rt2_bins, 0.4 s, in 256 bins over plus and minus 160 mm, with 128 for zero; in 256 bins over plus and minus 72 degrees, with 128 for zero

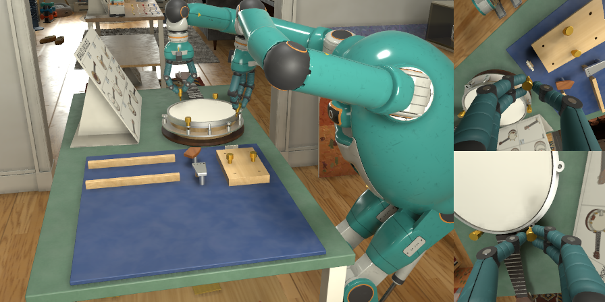R 591 -243 110, -1 0 -100, 100 4 -1, 8, tips 0 -13 145, 12 13 147, -12 12 146. L 444 29 147, 12 -5 -99, 53 85 2, 8, tips 0 12 145, 12 -14 147, -12 -11 146. Base. Camera 601 1279 568, -9 -91 -41, -99 10 0

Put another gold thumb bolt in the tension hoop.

0 128 128 128 128 128 128 255 128 126 130 128 129 128 128 128 128 138 70 115 133 140 131 255 128 125 127 128 130 127 128 130 127 128 128 128
